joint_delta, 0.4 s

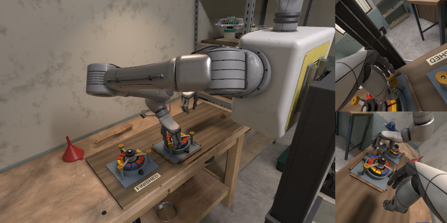R joints 66 61 -90 123 77 -32 -10, 512 -117 171, 0 0 -100, 9 100 0, 40, tips 14 22 134, 25 79 136, 6 79 135, -11 44 71. L joints 74 43 -99 112 111 -67 -103, 417 133 103, 0 0 -100, 100 9 0, 42, tips 14 -22 134, 26 -80 135, 6 -80 135, -11 -44 70. Torso joints 933. Base. Camera -173 654 709, 67 -58 -47, -67 -74 -4

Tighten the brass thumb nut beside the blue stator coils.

R500500500501498499502499t500499500m500500500r500500500 L504572525551524545589498t500499501i500502500m500500500r500500501 B500500500
